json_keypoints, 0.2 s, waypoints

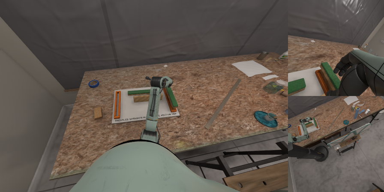R 687 -263 998, 25 -8 -97, 57 -79 21, 54, tips 20 21 148, 27 93 149, 5 96 149, -16 95 146. Base. Head -8 50. Camera 106 -11 1604, 63 -9 -77, -14 -99 0
{"arm": {"points": [657.0, -252.4, 1113.8, 665.5, -233.0, 990.0, 707.6, -292.0, 1005.9], "thumb": [19.9, 20.8, 148.5], "index": [26.9, 92.7, 149.5], "middle": [5.4, 95.6, 149.5], "ring": [-16.4, 94.8, 145.9]}, "base": [0.0, 0.0, 0.000], "head": [-0.144, 0.875]}

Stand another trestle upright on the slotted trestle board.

{"arm": {"points": [660.2, -227.7, 1116.0, 663.1, -215.7, 991.4, 711.7, -265.4, 1008.3], "thumb": [19.9, 24.3, 148.1], "index": [26.9, 90.6, 149.7], "middle": [5.3, 94.0, 149.5], "ring": [-16.4, 93.1, 145.9]}, "base": [0.1, 0.0, 0.001], "head": [-0.146, 0.873]}
